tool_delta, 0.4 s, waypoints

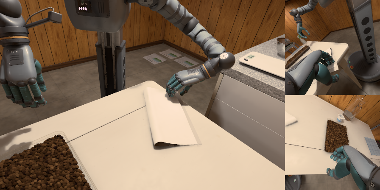R -262 304 391, 3 98 22, 26 20 -94, 36, tips 15 22 124, 21 73 125, 4 72 125, -12 73 122, -28 75 109. L 166 423 604, -25 97 9, 97 24 10, 43, tips 15 -18 124, 21 -76 125, 4 -74 124, -13 -77 122, -27 -79 109. Camera 1192, 3 60 80, 100 -6 0

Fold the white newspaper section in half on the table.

R500500500500500500499t500500500i500500501m500500500r500500500l500501500 L500501504505500501502t500500500i500499500m499495503r500501500l500500500
